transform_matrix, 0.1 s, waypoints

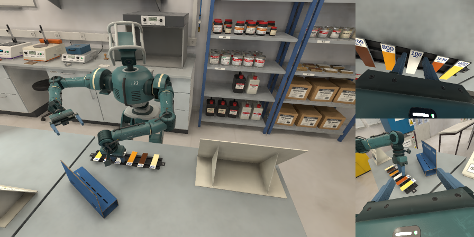R 442 -184 169, 52 82 -22, 84 -54 0, 110. L 474 84 26, -28 -2 -96, 6 -100 0, 42. Base. Camera 1051 521 751, -81 -16 -57, -21 98 2
right matrix: 0.114 0.843 0.525 0.442 0.184 -0.537 0.823 -0.184 0.976 0.003 -0.216 0.169; gripper: 0.110
left matrix: 0.958 0.063 -0.279 0.474 0.059 -0.998 -0.022 0.084 -0.280 0.005 -0.960 0.026; gripper: 0.042
base: 0.000 0.000 0.000

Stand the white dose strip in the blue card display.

right matrix: 0.107 0.846 0.522 0.442 0.172 -0.533 0.829 -0.184 0.979 0.001 -0.203 0.168
left matrix: 0.958 0.063 -0.278 0.474 0.062 -0.998 -0.012 0.084 -0.278 -0.006 -0.960 0.025; gripper: 0.021
